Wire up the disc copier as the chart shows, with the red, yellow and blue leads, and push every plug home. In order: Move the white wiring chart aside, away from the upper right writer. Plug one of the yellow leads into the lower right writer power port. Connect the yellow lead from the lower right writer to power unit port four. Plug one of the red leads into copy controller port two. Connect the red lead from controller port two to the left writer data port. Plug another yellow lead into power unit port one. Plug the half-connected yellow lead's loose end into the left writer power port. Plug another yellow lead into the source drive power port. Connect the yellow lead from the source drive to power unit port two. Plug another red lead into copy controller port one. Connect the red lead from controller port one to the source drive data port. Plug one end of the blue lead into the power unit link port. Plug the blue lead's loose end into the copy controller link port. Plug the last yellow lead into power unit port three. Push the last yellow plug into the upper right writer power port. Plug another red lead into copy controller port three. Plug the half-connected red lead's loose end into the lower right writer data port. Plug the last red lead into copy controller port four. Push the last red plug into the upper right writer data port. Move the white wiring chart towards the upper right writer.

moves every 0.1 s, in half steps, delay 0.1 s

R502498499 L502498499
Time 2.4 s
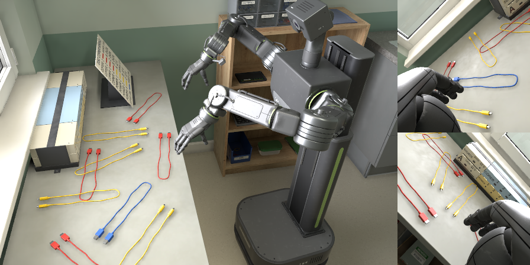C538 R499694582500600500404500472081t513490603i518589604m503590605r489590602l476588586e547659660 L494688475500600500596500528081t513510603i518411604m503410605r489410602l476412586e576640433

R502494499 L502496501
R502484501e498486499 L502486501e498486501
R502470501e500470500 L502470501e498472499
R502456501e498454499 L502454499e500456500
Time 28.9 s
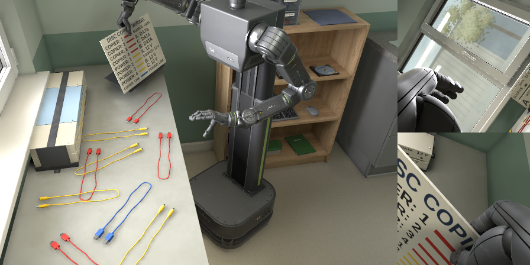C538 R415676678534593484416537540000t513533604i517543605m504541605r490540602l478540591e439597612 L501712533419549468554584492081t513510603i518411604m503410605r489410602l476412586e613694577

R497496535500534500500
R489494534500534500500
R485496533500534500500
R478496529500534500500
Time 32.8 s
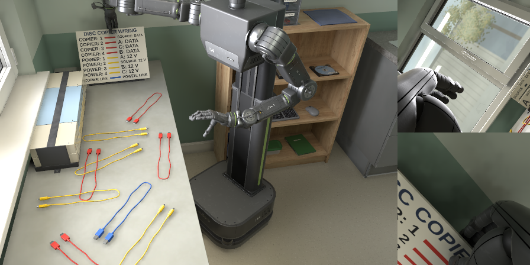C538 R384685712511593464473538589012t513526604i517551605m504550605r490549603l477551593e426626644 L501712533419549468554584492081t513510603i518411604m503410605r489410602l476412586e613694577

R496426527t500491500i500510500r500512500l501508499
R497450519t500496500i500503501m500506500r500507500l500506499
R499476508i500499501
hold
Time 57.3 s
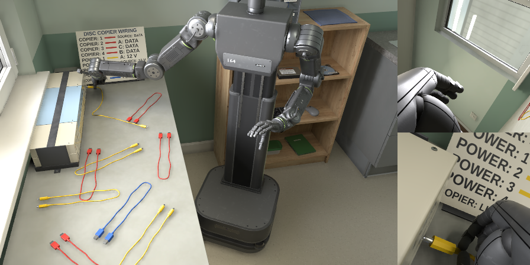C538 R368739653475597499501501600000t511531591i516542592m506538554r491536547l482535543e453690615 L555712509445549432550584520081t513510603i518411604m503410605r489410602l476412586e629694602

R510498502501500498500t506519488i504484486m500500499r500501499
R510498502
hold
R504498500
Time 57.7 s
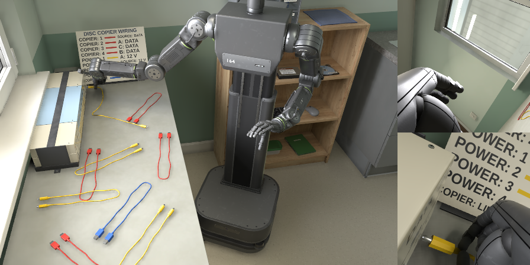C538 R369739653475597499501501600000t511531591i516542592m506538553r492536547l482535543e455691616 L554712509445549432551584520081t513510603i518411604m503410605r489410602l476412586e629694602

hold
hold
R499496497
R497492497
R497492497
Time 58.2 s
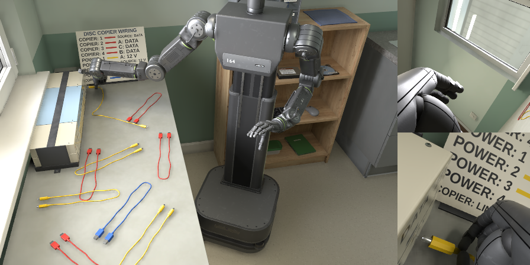C538 R369739653475597500501501600000t511531591i516542592m506538553r492536547l482535543e455691616 L554712509445549432551584520081t513510603i518411604m503410605r489410602l476412586e629694602

hold
R498498499
R496498499
R494498498
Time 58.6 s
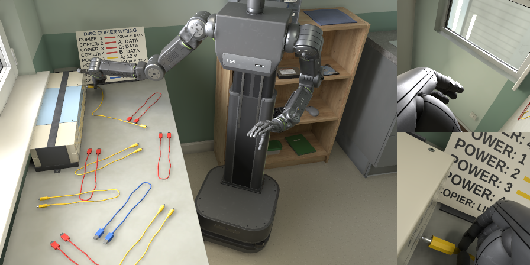C538 R368738653475597500501501600000t511531591i516542592m506538553r492536547l482535543e454690616 L554712509445549432551584520081t513510603i518411604m503410605r489410602l476412586e629694602

R494498498
R493496497
R491496496
hold
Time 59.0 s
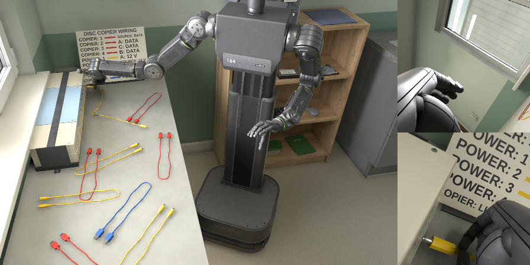C538 R368738653476597500501501600000t511531591i516542592m506538553r492536547l482535543e453689615 L555712509445549432550584520081t513510603i518411604m503410605r489410602l476412586e629694602

R493496497
hold
hold
R499496497
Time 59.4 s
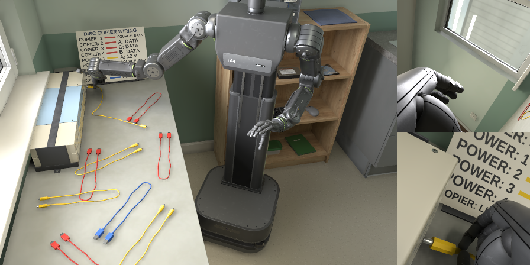C538 R368738653476597499501501600000t511532591i516543592m506538553r492536547l482535543e453689616 L555712509445549432550584520081t513510603i518411604m503410605r489410602l476412586e629694602

R504498500
R508500501
R513500501
Rt506516489i504485488
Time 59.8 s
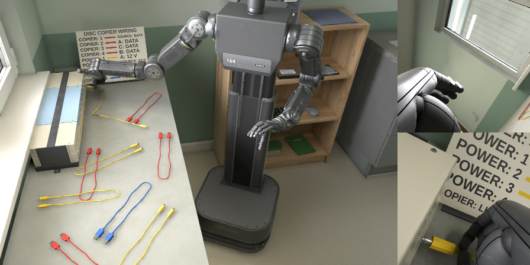C538 R368738653475597499501501600000t511532591i516542592m506538553r492536547l482535543e454690616 L554712509445549432551584520081t513510603i518411604m503410605r489410602l476412586e629694603

Rt505512493i503489492
Rt504509495i502491494
hold
hold
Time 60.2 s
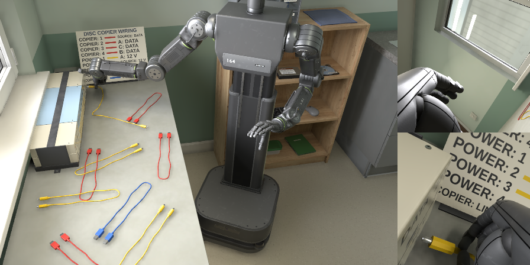C538 R369738653475597500501501600000t511531591i516542592m506538553r492536547l482535543e455691616 L554712509445549432551584520081t513510603i518411604m503410605r489410602l476412586e629694602

R497502501501502498500
R497504503
R497502503
R497500501
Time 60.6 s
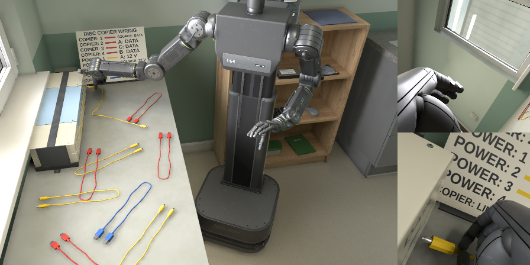C538 R369739654476597500502501600000t511531591i516542592m506538553r492536547l482535543e454690616 L554712509445549432551584520081t513510603i518411604m503410605r489410602l476412586e629694602

R498498499
R498498499
R496498499
R494498498
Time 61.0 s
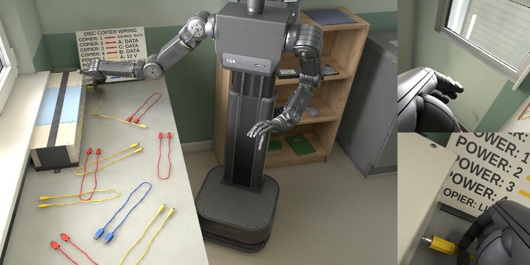C538 R368739654476597500502500600000t511531591i516542592m506538553r492536547l482535543e453689616 L554712509445549432551584520081t513510603i518411604m503410605r489410602l476412586e629694602

R493498497
R493496497t505511494i503489493
R493496497t505513492i503488491
Rt505515491i503486490
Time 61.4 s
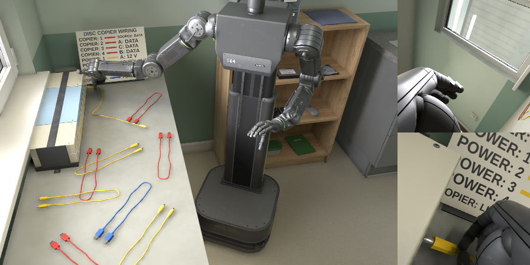C538 R367740654476597500502501600000t511531591i516542592m506538553r492536547l482535543e452688616 L555712509445549432551584520081t513510603i518411604m503410605r489410602l476412586e629694602

Rt506516490i504485488
Rt506518489i504484487
Rt506519488i504483486
hold
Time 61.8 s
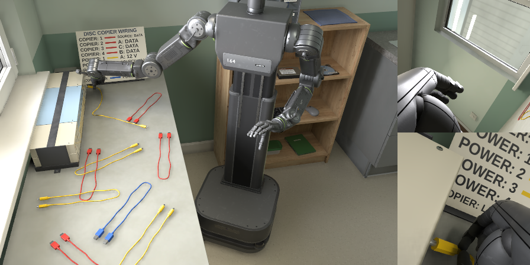C538 R366740654476597500502501600000t511532591i516542592m506538553r492536547l482535543e451687616 L554712509445549432551584520081t513510603i518411604m503410605r489410602l476412586e629694602

R503498499
R506498502t505515491i503486490
R509500504t504510494i502490493
R512500503t504507497i501493496
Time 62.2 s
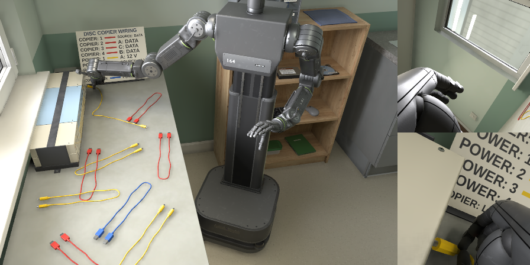C538 R366739654476597500502501600000t511532591i516542592m506538553r492536547l482535543e451688616 L554712509445549432551584520081t513510603i518411604m503410605r489410602l476412586e629694602

R510498502t504506497i501495496m500500502r500499502l501500501
Ri501494496l501500502
R504498500t504507496i501493495
Rt504508496
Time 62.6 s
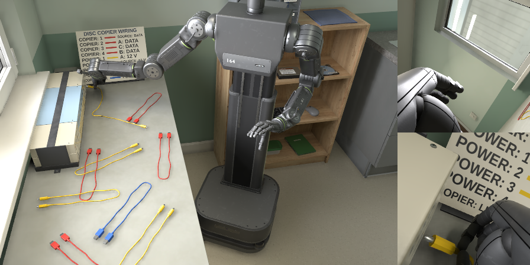C538 R368740654476597500502501600000t511531591i516542592m506537554r492536548l482535544e453689616 L554712509445549432551584520081t513510603i518411604m503410605r489410602l476412586e629694602

Ri502492495
Rt504509495i502492494m500500499r500500499l500500499
R503496497t504510495i502491494
R504494491
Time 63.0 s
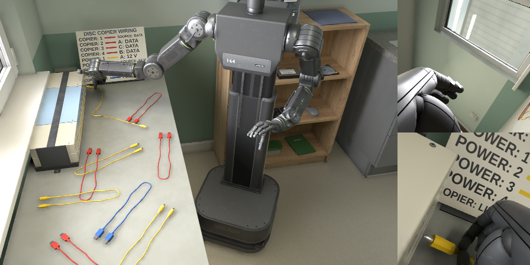C538 R368740654476597500502501600000t511531591i516542592m506537554r492535549l482535544e453689616 L554712509445549432551584520081t513510603i518411604m503410605r489410602l476412586e629694602

R504494491m500500499r500501499l500500499
hold
R499498497
R496498499
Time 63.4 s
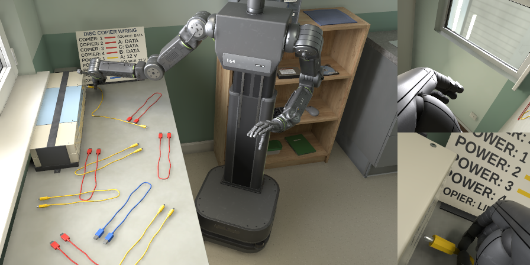C538 R368739653476597500502500600000t511531591i516542592m506537553r492536548l482535543e453690615 L554712509445549432551584520081t513510603i518411604m503410605r489410602l476412586e629694602

R494498498
R494498498
R494498498
R494496498
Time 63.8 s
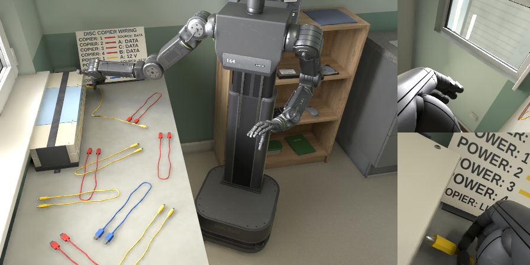C538 R367739653476597500502500600000t511531591i516542592m506537553r492536547l482535543e452689615 L554712509445549432551584520081t513510603i518411604m503410605r489410602l476412586e629694602

hold
Rt505509495i502492494
R499498497t504507497i501494496m500500501
Rt504506497m500500502r500499501l500500501
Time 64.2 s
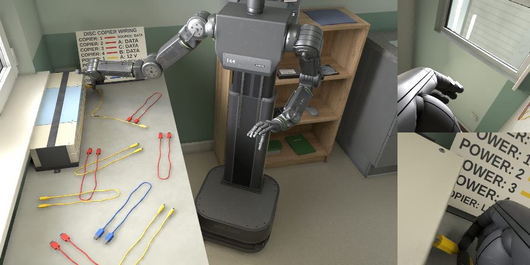C538 R366739653476597500502501600000t511531591i516542592m506537553r492536547l482535543e451688615 L554712509445549432551584520081t513510603i518411604m503410605r489410602l476412586e629694602

Rm500500503r500499502l500499502
Rt503507497
Rt503508496i499493495l501500501
R504498501m500500499l501501500
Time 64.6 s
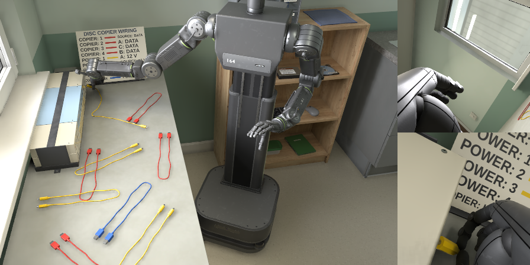C538 R366739652476597500502500600000t512531591i519542592m506537556r492535549l482534545e451688615 L554712509445549432551584520081t513510603i518411604m503410605r489410602l476412586e629694602

R506498500t504509495i500492494r500500499l500501499
R510498502m500500498
R513498501t504508496i501492495
Rt505509495i502492494
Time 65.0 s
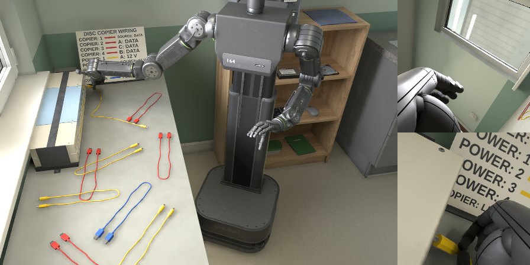C538 R367739653476597500502501600000t511531591i516542592m506537555r492535549l482535544e452688615 L554712509445549432551584520081t513510603i518411604m503410605r489410602l476412586e629694602

Rt505510495i502491494r500501499
Rm500500499l500500499
hold
hold
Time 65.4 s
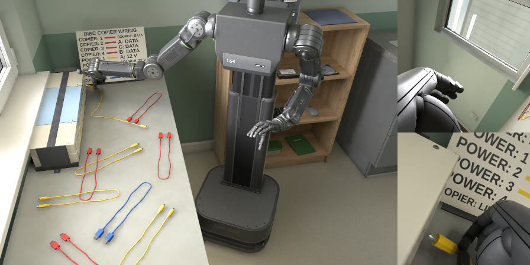C538 R368739653476597500502500600000t511531591i516542592m506537553r492536548l481535543e453689615 L554712509445549432551584520081t513510603i518411604m503410605r489410602l476412586e629694602

R499504502
R499510502
R499508502r499500499
R500504500
R498498499
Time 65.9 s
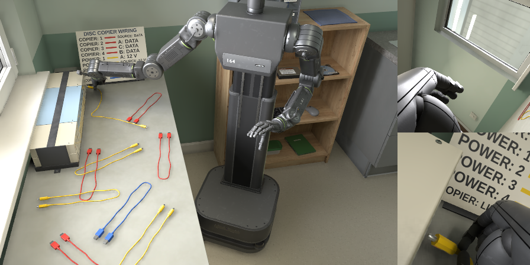C538 R367741653476597500502501600000t511531591i516542592m506537553r492536547l481535543e452689615 L554712509445549432551584520081t513510603i518411604m503410605r489410602l476412586e629694602

R496498499
R494498498
R494498498
R494498498
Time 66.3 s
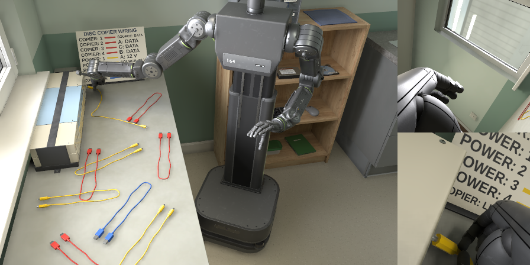C538 R367741653476597500502500600000t511531591i516542592m506537553r491536547l481535543e451688615 L554712509445549432551584520081t513510603i518411604m503410605r489410602l476412586e629694602

R494498498
hold
Rt504506497i501494496r500500501
Ri501495496m499500502r500499502l501500501
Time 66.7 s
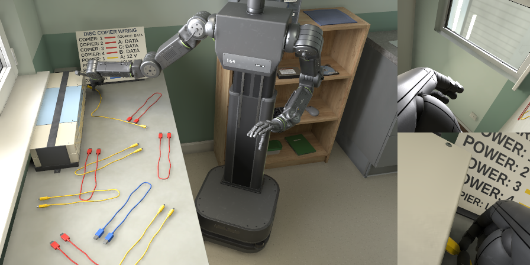C538 R365741653476597500502500600000t511531591i516542592m506537553r491536547l481535543e450686615 L554712509445549432551584520081t513510603i518411604m503410605r489410602l476412586e629694602

Rl501499502
Rt504507497i500494496m500500502r500499502
Rt504506497i500494496
Rm500500501
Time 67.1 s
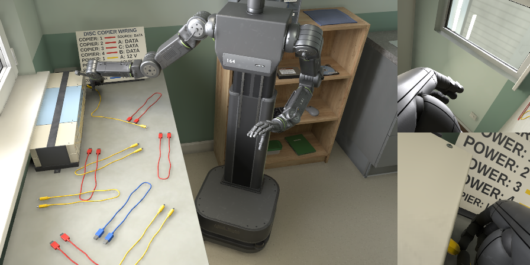C538 R365741653476597500502501600000t511532591i516542592m505537555r491535549l482534545e450686615 L554712509445549432551584520081t513510603i518411604m503410605r489410602l476412586e629694602

R504498500m500500502l500500501
R508498501r500500501
R512498503
Rt504507497
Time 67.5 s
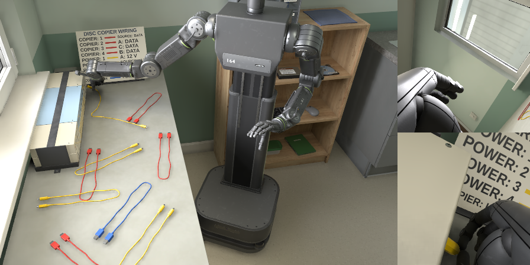C538 R366741653476597500502501600000t512531591i518542592m505537557r491535550l482534545e450687615 L554712509445549432551584520081t513510603i518411604m503410605r489410602l476412586e629694602

Rt504508496i500493495m500500499r500500499l501500499
R503498499i500492495m500500498l501501499
Rt504509495i501492494r500501498
Rt505510495i502491494m500500498l500501499
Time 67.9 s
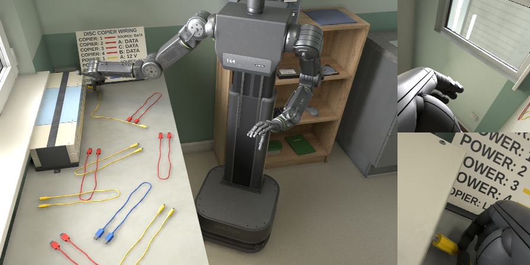C538 R367741653476597500502501600000t511531591i516542592m506537556r491535550l482534545e451688615 L554712509445549432551584520081t513510603i518411604m503410605r489410602l476412586e629694602

R504498500m500500498r500501498l500500498
R511498500
R521498502l500500499
R530498505r500500499
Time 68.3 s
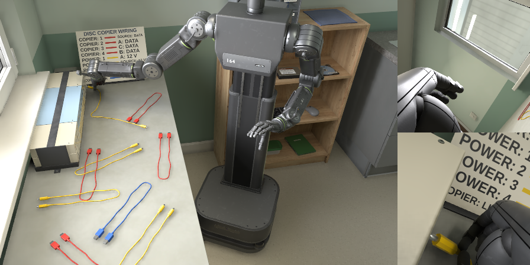C538 R367741653476597500502501600000t511531591i516542592m506537554r491536548l482535543e452689615 L554712509445549432551584520081t513510603i518411604m503410605r489410602l476412586e629694602

R536498506
R532498506m500501499
R523500502t505512494i502490492
R512500503t505510494i502491493
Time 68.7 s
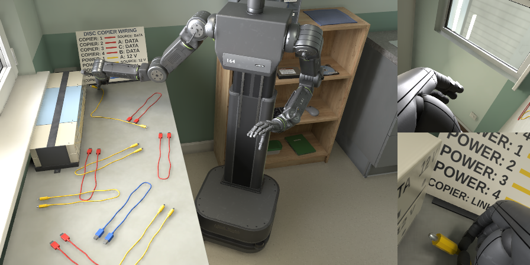C538 R373740654476597500502501600000t511531591i516542592m506538553r491536547l482535543e458694616 L554712509445549432551584520081t513510603i518411604m503410605r489410602l476412586e629694602

R506500500t505510495i502491494
hold
hold
R520506504501500498500
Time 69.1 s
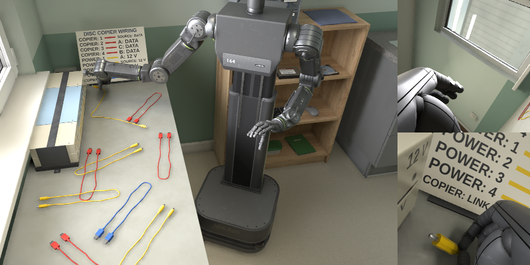C538 R374741654476597500502501600000t511531591i516542592m506538552r491536547l482535543e459695616 L554712509445549432551584520081t513510603i518411604m503410605r489410602l476412586e629694602

R536516506502500494500e523520490
R536522506
R521522502501502496500
R508516501t504505497i501497496m500499502r500500501l500500501
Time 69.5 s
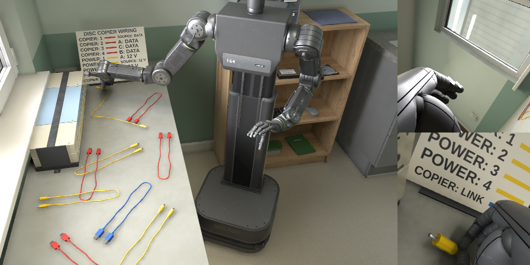C538 R379743655478598501502500600000t511532591i516542592m506538552r491536547l482535543e463697615 L554712509445549432551584520081t513510603i518411604m503410605r489410602l476412586e629694602

R503506499501500498500t503497500i499507499m500500504r500499503l501499505
Rt503491500i498514500m500499508r500498507l501499504
Rt502489501i498515500m500499504l501499505
Rt501492501i499509501m500500503
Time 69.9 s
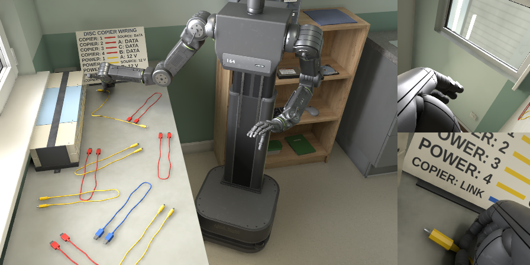C538 R380745655480598501502499600002t513529590i515548591m506537557r492535551l482534546e463697615 L554712509445549432551584520081t513510603i518411604m503410605r489410602l476412586e629694602

R502498501t501497500m500500503r500500502l500499502
hold
Rt500500499r500500501l500500501
hold
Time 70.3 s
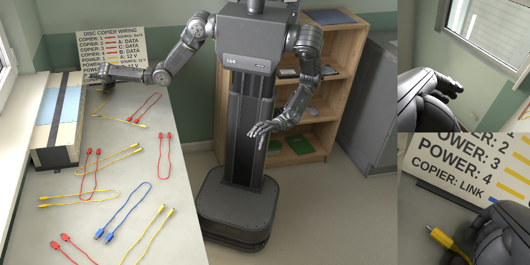C538 R380745655480598501502499600013t515522591i514557592m506537562r492534555l482533549e463697615 L554712509445549432551584520081t513510603i518411604m503410605r489410602l476412586e629694602

Re497500490
hold
Re496500483
hold
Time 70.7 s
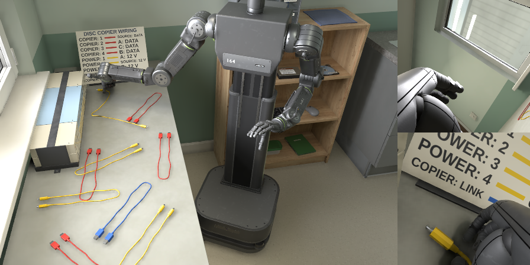C538 R380745655480598501502499600013t515522590i514557592m506537562r492534555l482533550e462697614 L554712509445549432551584520081t513510603i518411604m503410605r489410602l476412586e629694602

R503496499
R501484498e497500486
R503468499e496502477
R509460499e499504470
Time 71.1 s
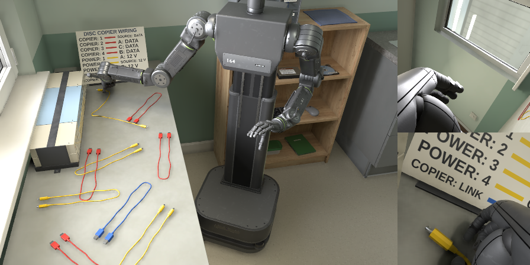C538 R380744655480598501502500600013t515522590i514557592m506537562r492534555l482533550e462698612 L554712509445549432551584520081t513510603i518411604m503410605r489410602l476412586e629694602

R518460498e503508465
R527462498e509510461
R529466498e509510461
R522478500e506506472
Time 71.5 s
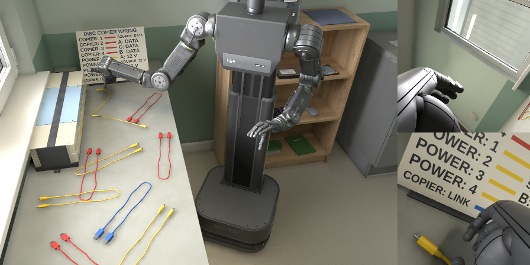C538 R383736655479598501502500600013t515522590i514557592m506537562r492534555l482533550e463699605 L554712509445549432551584520081t513510603i518411604m503410605r489410602l476412586e629694602

R511490500
hold
hold
R488510497501506509500e489494489
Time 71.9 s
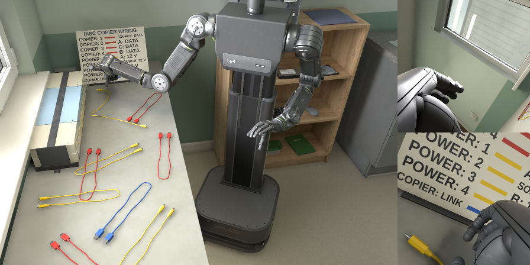C538 R385735655480598501502499600013t515522590i514557592m506537562r492534555l482533550e463700602 L554712509445549432551584520081t513510603i518411604m503410605r489410602l476412586e629694602

R474524496500512517500e480488479
R467534498500514522500e479486483
R468538498500514522500
R479534498502510516500
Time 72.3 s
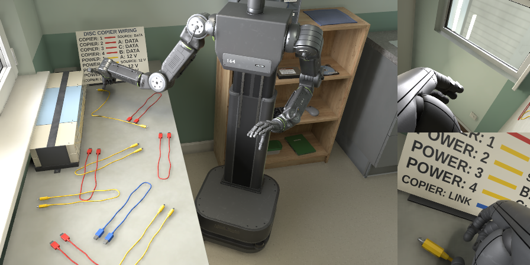C538 R380739655471596503509500600013t515522590i514557592m506537562r492534555l482533550e461698599 L554712509445549433551584520081t513510603i518411604m503410605r489410602l476412586e629694602

R492530499
R500522500501502503500
R503516499t500502500i500497499
R503508499t500505500i501494499
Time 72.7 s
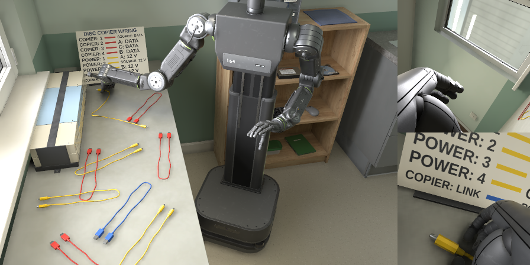C538 R378745655466594504513500599013t515522590i514557592m506537562r492534555l482533550e460697600 L554712509445549432551584520081t513510603i518411604m503410605r489410602l476412586e629694602

R502504501i501495500
Ri501495500
Ri500495500
Rt500501500i500495500
